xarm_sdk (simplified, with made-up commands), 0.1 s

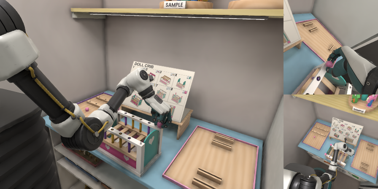R 426 -444 179, 1 0 -100, -3 -100 0, 18, tips 14 29 124, 23 63 125, 6 62 125, -10 43 56, -22 42 51. Base. Camera -224 -593 601, 86 32 -40, 36 -93 3
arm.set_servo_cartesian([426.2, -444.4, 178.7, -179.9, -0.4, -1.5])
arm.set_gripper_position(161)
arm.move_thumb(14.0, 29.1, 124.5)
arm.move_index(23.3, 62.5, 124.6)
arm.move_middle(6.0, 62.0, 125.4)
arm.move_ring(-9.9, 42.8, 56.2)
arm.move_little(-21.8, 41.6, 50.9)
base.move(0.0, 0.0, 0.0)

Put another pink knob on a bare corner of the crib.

arm.set_servo_cartesian([426.5, -444.2, 178.0, -179.9, -0.3, -14.5])
arm.set_gripper_position(30)
arm.move_thumb(14.5, 44.8, 120.2)
arm.move_index(22.4, 56.6, 122.8)
arm.move_middle(5.7, 53.0, 121.9)
arm.move_ring(-10.1, 42.7, 56.0)
arm.move_little(-21.2, 40.9, 51.5)
base.move(0.0, 0.1, 0.0)
